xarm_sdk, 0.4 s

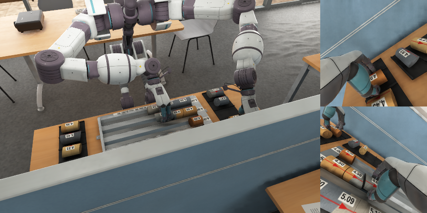R 682 15 48, 11 -1 -99, 99 0 11, 41, tips 21 27 153, 29 88 154, 6 88 155. L 892 365 41, 11 -1 -99, -99 5 -11, 49, tips 21 -23 153, 30 -92 155, 6 -92 155. Base. Camera 1406 -232 873, -67 21 -71, 31 95 -1
right.set_servo_cartesian([682.5, 15.5, 47.5, 173.5, 0.5, 89.9])
right.set_gripper_position(292)
right.move_thumb(21.4, 27.0, 153.3)
right.move_index(29.3, 88.1, 154.4)
right.move_middle(5.8, 88.5, 154.6)
left.set_servo_cartesian([892.0, 364.9, 40.5, -173.9, -0.5, -92.8])
left.set_gripper_position(349)
left.move_thumb(21.3, -23.2, 153.1)
left.move_index(29.9, -92.4, 155.0)
left.move_middle(5.5, -92.5, 154.7)
base.move(0.0, 0.0, 0.0)

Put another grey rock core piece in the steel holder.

right.set_servo_cartesian([681.5, 19.9, 34.8, 173.4, 0.5, 90.0])
right.set_gripper_position(187)
right.move_thumb(23.7, 57.2, 145.1)
right.move_index(29.9, 67.9, 149.4)
right.move_middle(6.2, 77.4, 151.4)
left.set_servo_cartesian([891.1, 365.2, 36.1, -173.8, -0.5, -92.8])
left.set_gripper_position(350)
left.move_thumb(21.2, -23.3, 153.1)
left.move_index(29.9, -92.3, 154.9)
left.move_middle(5.5, -92.8, 154.7)
base.move(0.0, 0.1, 0.0)
